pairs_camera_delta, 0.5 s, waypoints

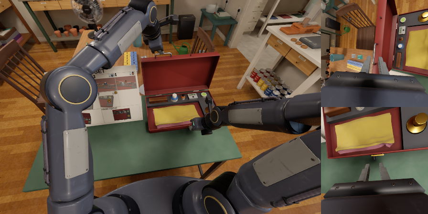R 167 101 676, -20 32 93, 98 -1 22, 28. L 2 -266 643, 25 10 96, 13 98 -14, 22. Base. Head -9 52. Camera 674, 0 -62 -78

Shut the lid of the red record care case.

R: position x=-13 y=+20 z=+54 rotation rx=+0.4 ry=+0.4 rz=-0.3 | L: position x=+12 y=+3 z=+44 rotation rx=-0.5 ry=+0.7 rz=+0.1 | base forward=+0 left=+0 turn_left=+0.0 | head pan=-0.1 tilt=+0.0
